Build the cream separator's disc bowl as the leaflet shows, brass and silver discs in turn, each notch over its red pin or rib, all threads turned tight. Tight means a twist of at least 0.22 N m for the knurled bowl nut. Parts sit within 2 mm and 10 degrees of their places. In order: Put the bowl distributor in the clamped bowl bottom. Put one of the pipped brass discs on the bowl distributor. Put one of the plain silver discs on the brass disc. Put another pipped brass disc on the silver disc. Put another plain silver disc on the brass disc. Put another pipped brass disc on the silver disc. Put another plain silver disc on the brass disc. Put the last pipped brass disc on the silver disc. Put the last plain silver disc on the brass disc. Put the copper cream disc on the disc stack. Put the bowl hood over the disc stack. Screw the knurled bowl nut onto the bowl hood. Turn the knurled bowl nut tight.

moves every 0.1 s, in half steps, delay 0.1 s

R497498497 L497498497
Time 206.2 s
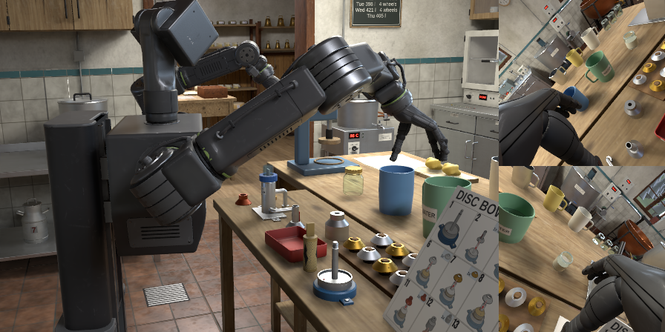C513 R587556527500600500600500509081t513490603i518589604m503590605r489590602l476588586e530509456 L522547629500600500400500491081t513510603i518411604m503410605r489410602l476412586e429530628

R497494497 L497494497
R497482497e500486503 L497482497e501486501
R497466497e500470503 L497466497e501468501
R497450497e500456503 L497450497e504454501
R497440497e500450503 L497438497e506450503
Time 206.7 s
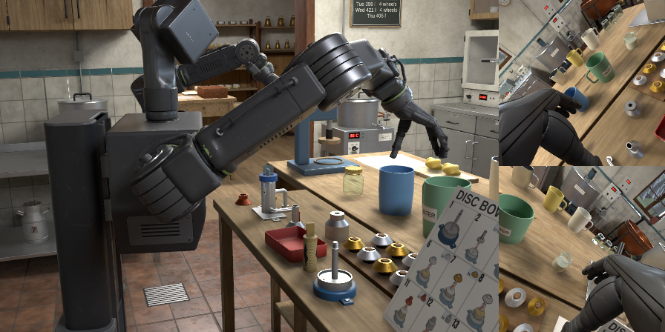C513 R587554527500600500600500509081t513490603i518589604m503590605r489590602l476588586e530507456 L522545629500600500400500491081t513510603i518411604m503410605r489410602l476412586e430528628

R497436497e500448503 L497436497e506448503
R499440499e500448503 L499440499e504448501
R499446499e500448503 L499446499e504448501
R499448496e501448501 L499448499e501448501
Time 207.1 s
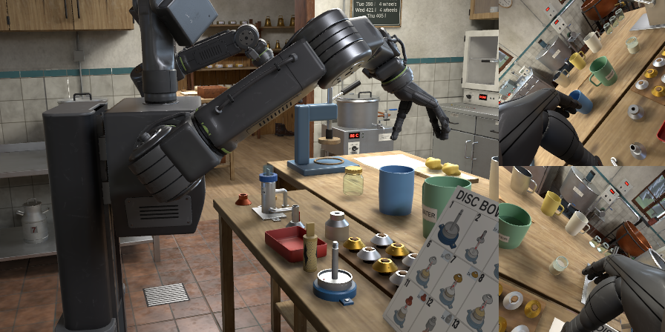C513 R587544527500600500600500509081t513490603i518589604m503590605r489590602l476588586e529498456 L522535629500600500400500491081t513510603i518411604m503410605r489410602l476412586e430519628

R499448496e501448501 L499446496e501446501
R497444497e501448501 L499444496e501446501
R497446497e500448503 L497444497e501446501
R497448497e500448503 L497446497e500448500
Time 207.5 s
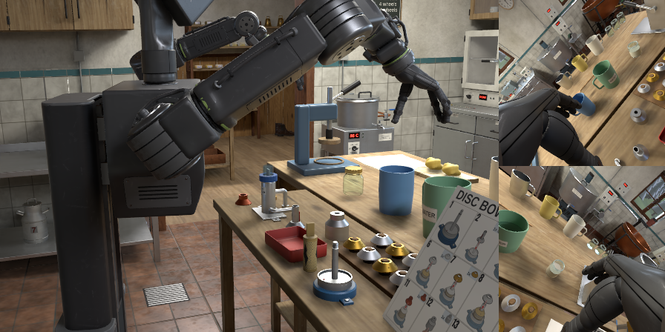C513 R587535527500600500600500509081t513490603i518589604m503590605r489590602l476588586e529489456 L523526629500600500400500491081t513510603i518411604m503410605r489410602l476412586e430510628

R497456497e501452501 L497456497e497450500
R497470497e503464503 L497470497e497460500
hold
hold
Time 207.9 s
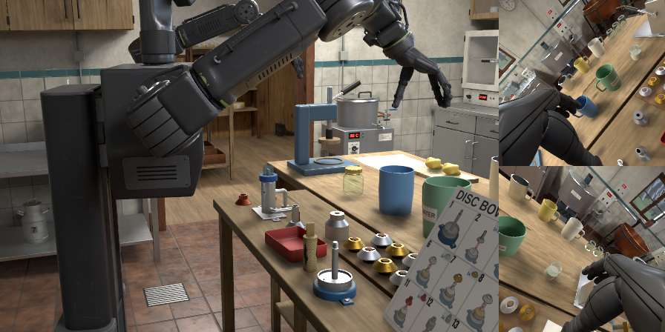C513 R587528527500600500600500509081t513490603i518589604m503590605r489590602l476588586e530480456 L523518629500600500400500491081t513510603i518411604m503410605r489410602l476412586e430502628

hold
hold
B500502500
B499509500
B497517500
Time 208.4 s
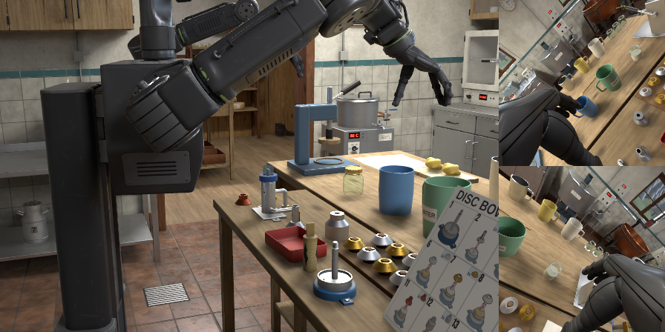C513 R587527527500600500600500509081t513490603i518589604m503590605r489590602l476588586e530479456 L523518629500600500400500491081t513510603i518411604m503410605r489410602l476412586e429501628

B496526501
B495534501
B494540501
B493546501
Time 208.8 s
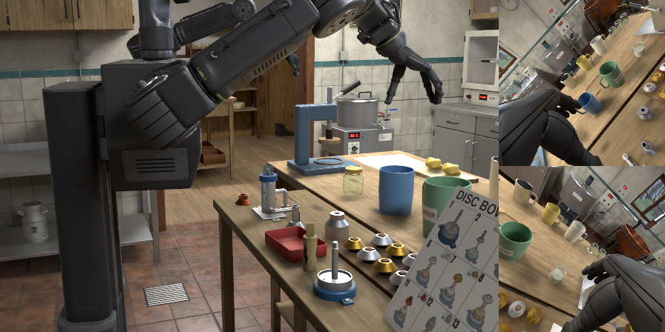C513 R584527537500600500600500509081t513490603i518589604m503590605r489590602l476588586e527479467 L520518638500600500400500491081t513510603i518411604m503410605r489410602l476412586e426501638

B492550502
B491553502
B491555501
B492556501
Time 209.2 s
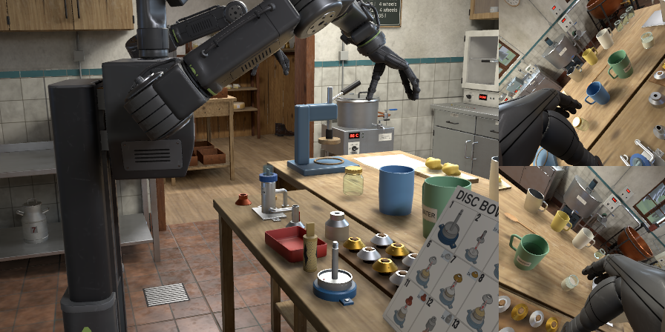C513 R579527560500600500600500510081t513490603i518589604m503590605r489590602l476588586e522479488 L514518661500600500400500490081t513510603i518411604m503410605r489410602l476412586e420501659

B492555501
B492553502
B492550502
B493545501
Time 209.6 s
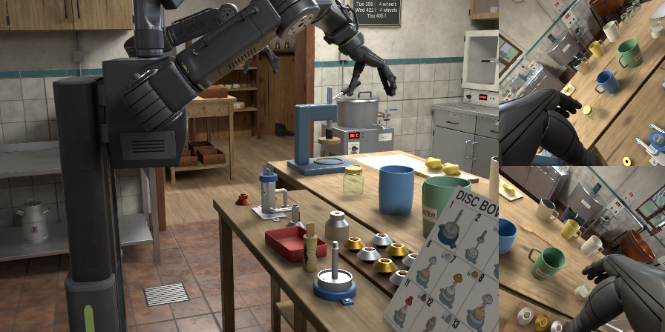C513 R573527584500600500599500510081t513490603i518589604m503590605r489590602l476588586e516479512 L507518685500600499401500490081t513510603i518411604m503410605r489410602l476412586e414501683

B494538501
B495531501
B496524501
B498516500
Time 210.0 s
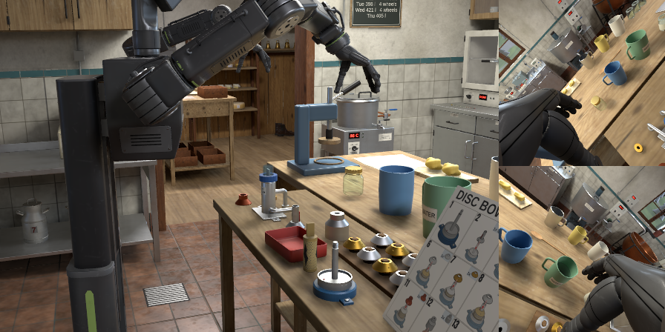C513 R568527602500600500599500510081t513490603i518589604m503590605r489590602l476588586e512479529 L502518703500600499401500489081t513510603i518411604m503410605r489410602l476412586e409500700

B499507500
hold
hold
hold
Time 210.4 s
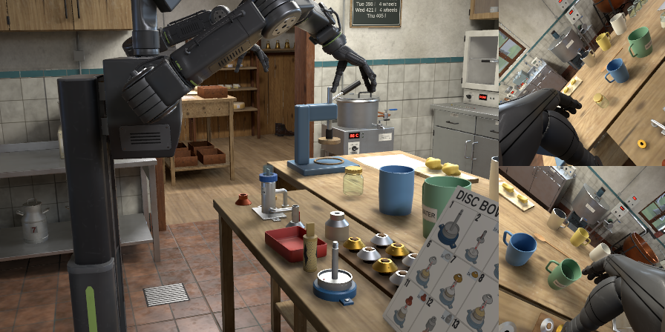C513 R567527606500600500599500511081t513490603i518589604m503590605r489590602l476588586e511479533 L501518706500600500401500489081t513510603i518411604m503410605r489410602l476412586e408500704

hold
hold
hold
hold
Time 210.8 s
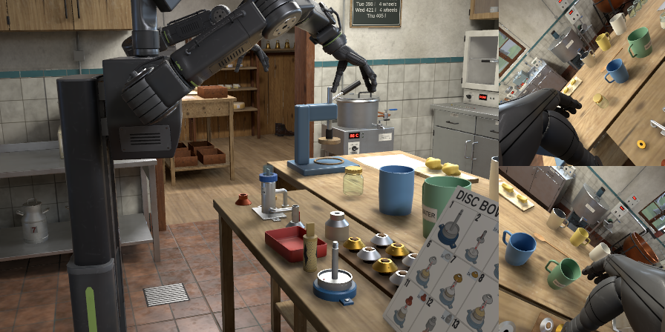C513 R567527606500600500599500511081t513490603i518589604m503590605r489590602l476588586e511479534 L501518706500600500401500489081t513510603i518411604m503410605r489410602l476412586e408501704

hold
hold
hold
Li501500500r500513501l500504502
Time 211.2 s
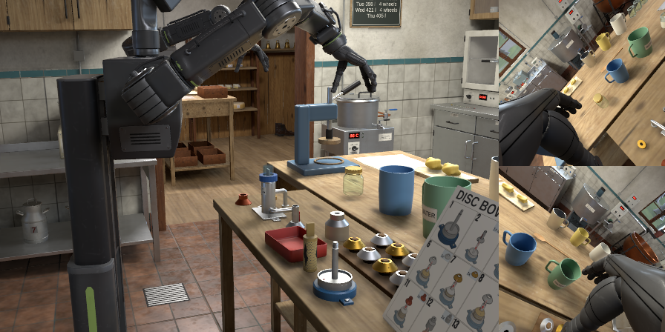C513 R567527605500600500599500511081t513490603i518589604m503590605r489590602l476588586e511479533 L501518706500600500401500489081t513510603i518411604m503410605r489410602l476412586e408501704

Li502500500m501500500r500537494l502524506
Lm502500500r502553471l505549493
Lr502542456l506551470
Lr502521463l504531460
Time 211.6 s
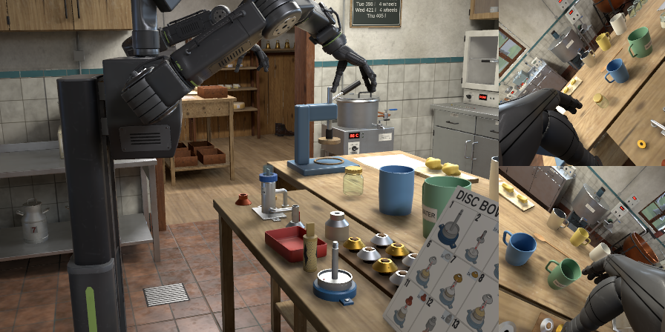C513 R567527606500600500599500511081t513490603i518589604m503590605r489590602l476588586e511479534 L501518706500600500401500489081t513510603i519411604m504410605r489446596l478436591e408501704

hold
Ll500500489
Lr500500495l501499496
Lr500500498
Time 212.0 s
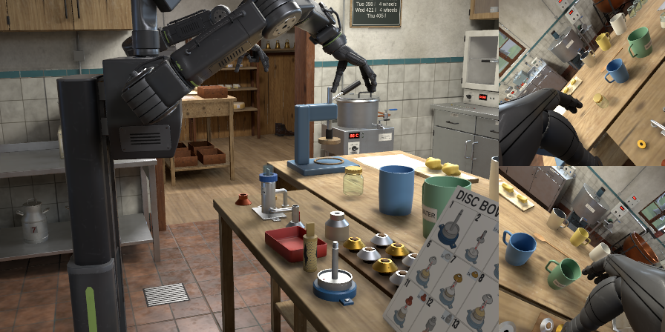C513 R567527605500600500599500511081t513490603i518589604m503590605r489590602l476588586e511479534 L501518706500600500401500489081t513511603i520411604m505410605r491467559l482468552e408501704

Ri501500500r500487501l500496502 Lr500500498l500500499
Ri502500500m501500500r500463494l502476506 L497498497r500500499l500500499
Rm502500500r502447471l505451493
Rr502457456l506449470
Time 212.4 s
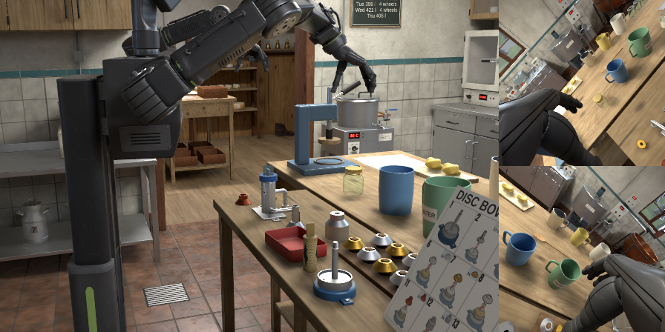C513 R567527606500600500599500511081t513490603i519589604m503590605r489576603l477581589e511479534 L501518706500600500401500489081t513511603i520411604m505410605r491467557l482468551e408501704

Rr502481462l504469460
Rr501496481
Rl500500489
Rr500500498 E499500
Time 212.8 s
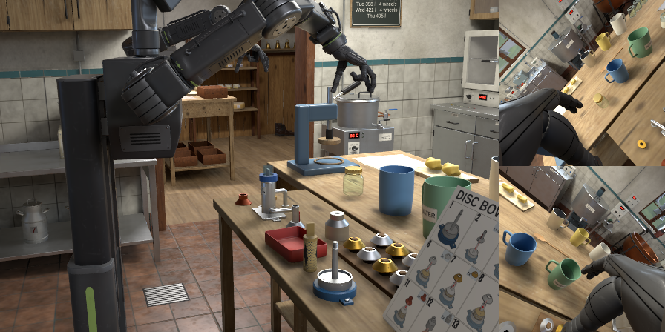C513 R567527606500600500599500511081t513489603i520589604m505590605r491534559l482532554e511479533 L501518706500600500401500489081t513511603i520411604m505410605r491467556l482467550e408501704

Rr500500497l501501498 E486500
Rr500500498l501500498 E459500
Rr500500498 E428500
Rl500500499 E408500
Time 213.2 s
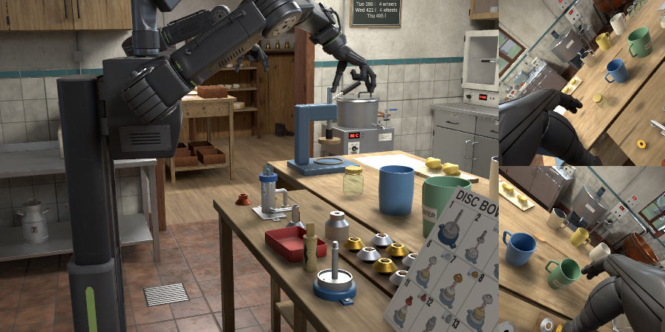C513 R567527606500600500599500511081t513489603i520589604m505590605r492534557l482533551e511479533 L501518706500600500401500489081t513511603i520411604m505410605r491467556l482467550e408501704

E408499
E430499
hold
hold
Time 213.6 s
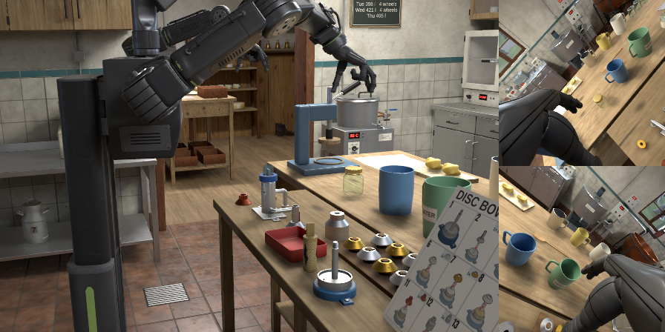C513 R567527606500600500599500511081t513489603i520589604m505590605r492534556l482533550e511479533 L501518706500600500401500489081t513511603i520411604m505410605r491467556l482467550e408501704

hold
hold
hold
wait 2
R485526506500476500500t500505501i500492501m500494500 L496500494500510500500t500495501i500508501m500506500e497494497
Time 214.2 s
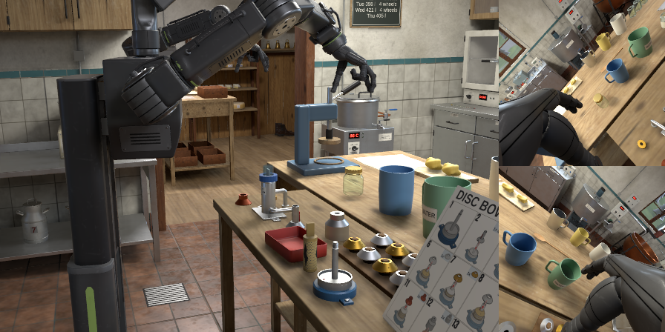C513 R567527606500600500599500511081t513489603i520589604m505590605r492534556l482533550e511479534 L501518706500600500401500489081t513511603i520411604m505410605r491467556l482467550e408501704

R473554516500452500500t500511501i500486501m500489500 L492508491500518500500t500489501i500514501m500511500e492490493
R463578521500432500500t500511501i500486501m500488500 L490538486500524500500t500489501i500514501m500512500e484498492
R458588524500426500500t500513500i500489500m500488500 L489570484500526500500t500487500i500511500m500512500e479508493
R456592525502422501500t500512500i500489500m500488500 L489594484501528498500t500488500i500505500m500512500
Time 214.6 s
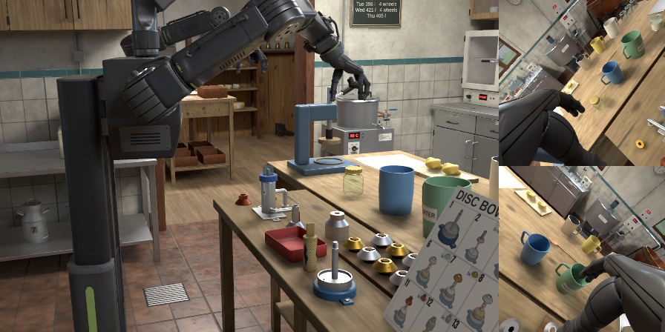C513 R564534608500600499595500531067t513499605i520576605m505580605r492534556l482533550e513483530 L500520705500600500400500497067t513501605i520423605m505420605r491467556l482467550e407500703

R455592527502420501500t500512500i500489500m500488500 L487606483500528500500t500495500i500504500m500505500
R455592527502420501500t500503500i500501500m500495500 L487608483500526500500t500494500i500504500m500505500
R458592526502420501500t500512499i500496499m500495499r500500499l500500499e528578491 L485608482500526500500t500495500i500502500m500502500
R458592526502420501500t500501500i500497500m500498500l500501500e526582498 L487608483500526500500t501482498i500508500m500508499r500500498l500500499
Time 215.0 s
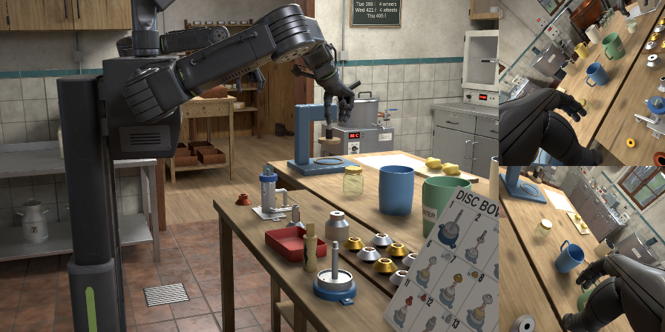C513 R557550613500600499571500570043t513511605i520566606m505567605r492534556l482533550e518494525 L499537703500600500401500513050t513492605i520430606m505429605r491467556l482467550e402502702

R458592526502420501500t500504500m500496500l500500501 L485608482500526500500t500499500i500501500m500501500r500499500l500500501
R458592526502420501500t501509499i500495500m500495500l501500500 L487608483500526500500l500500501
R458594526500420500500t502525493i499488497m500487496r500500498l500500498 L487608483500526500500l500500501
R458592526503420499500t500503500i500498500m500498500r500500501l500500499 L487608483500528500500m500499500
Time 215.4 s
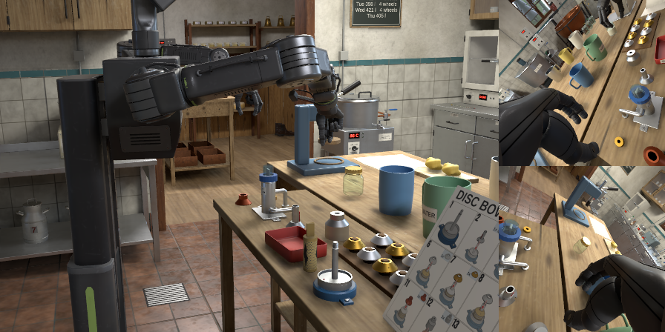C513 R550566618500600499532501595034t513516604i520562606m505563605r492534555l482533550e522508525 L497556701500600500404500528040t513485604i520433606m505433605r491466556l482467550e401505702

R457592528503420499500t499493501i500503500m500502501r500500501l500500501 L487608483500528500500
R457592528503420499500e499596554 L485608482502526501500
R455592527502420501500l500500501 L485608482502526501500
R457592528500420500500 L485608482502526501500
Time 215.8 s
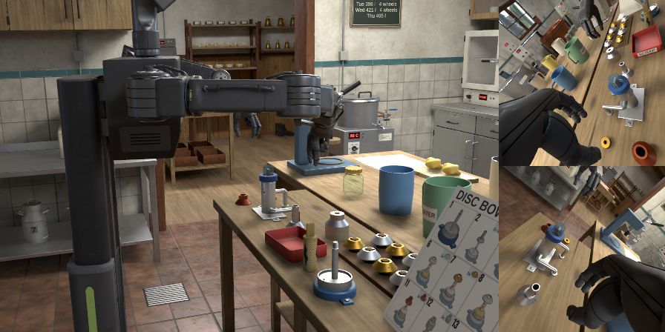C513 R543581623500600500487500599030t513519604i519561605m505561605r492534555l482533550e524526531 L495574698500600499410500543044t513489605i520432606m505432605r491466556l482467550e404509704

R457592528500420500500m500501500 L487608483500526500500
R457590528501420498500 L487606483500526500500
R458588526503422499500 L488596485501524498500
R464580520503430499500 L491566489
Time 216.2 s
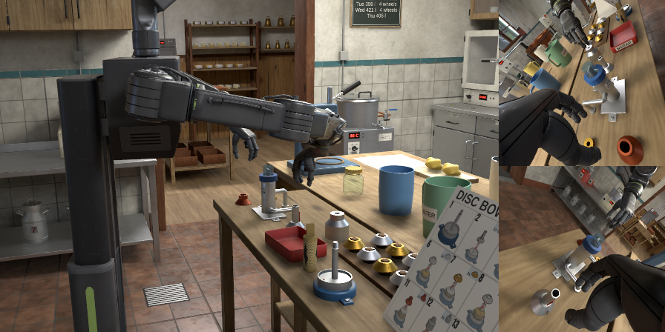C513 R537597628500600499444500583033t512516604i519562605m505563605r492534556l482533550e520540545 L493593696500600500417500556044t513489605i520432606m505432605r491466556l482467550e410514707

R472566514500442500500 L494534494
R481542506500462500500
hold
hold
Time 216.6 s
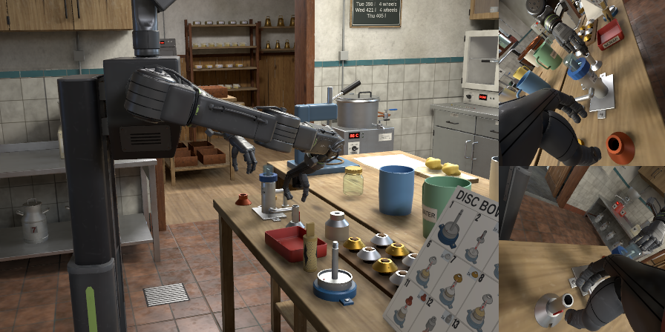C513 R532609631499600500418500558034t512516604i519562605m505563605r492534556l482533550e513547561 L492602695500600500422500562044t513489605i520432606m505432605r491466556l482467550e414516708

L499496496
hold
hold
L498498499500502500500
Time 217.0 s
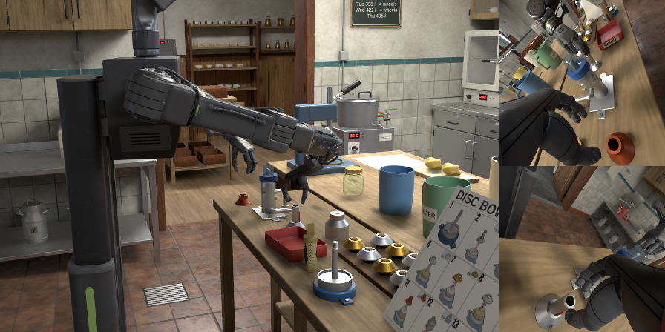C513 R532610631500600500417500555034t512516604i519562605m505563605r492534556l482533550e512547562 L492602694500600500421500562044t513489605i520432606m505432605r491466556l482467550e414516709

hold
R495496496 L499498497
R496496494
hold
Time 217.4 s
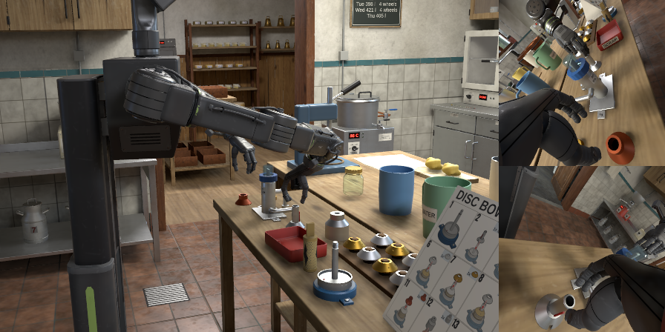C513 R531610631500600500417500556034t512516604i519562605m505563605r492534556l482533550e512547562 L492602695500600500422500563044t513489605i520432606m505432605r491466556l482467550e414517709

hold
hold
R497512497
R497528497
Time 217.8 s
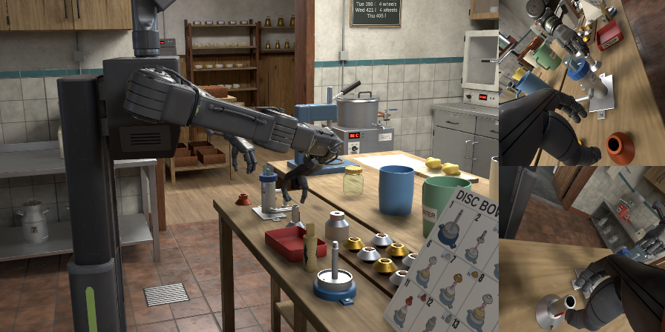C513 R531610631500600500417500556034t512516604i519562605m505563605r492534556l482533550e513547561 L492602694500600500422500563044t513489605i520432606m505432605r491466556l482467550e414517709

R497538497
R499538497501500498500
R499526497
hold
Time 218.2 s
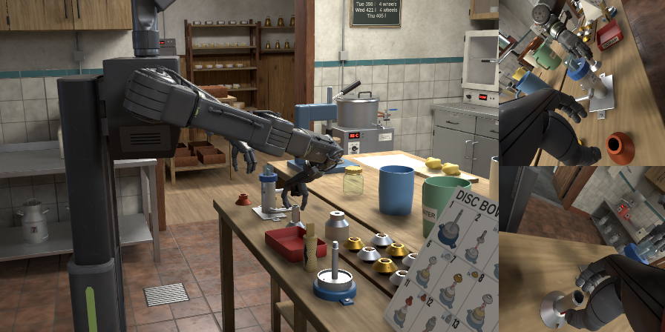C513 R531616631500600500417500556034t512516604i519562605m505563605r492534556l482533550e510549564 L492602695500600500422500563044t513489605i520432606m505432605r491466556l482467550e414517709

hold
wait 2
R497498497t500505500i500496500m500495500
hold
Rm500495500
